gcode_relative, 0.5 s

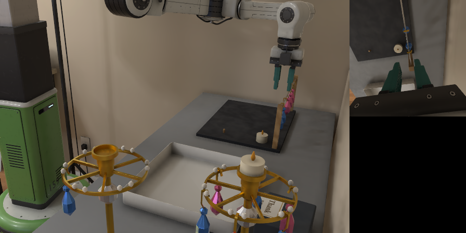R 804 124 1020, 0 -1 -100, 99 -13 0, 30. Base. Camera 759 -1019 1367, -24 89 -39, 96 27 1

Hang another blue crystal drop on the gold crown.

G91 G1 X4.7 Y9.1 Z-32.0 A0.4 B0.1 C-1.2 S30.2
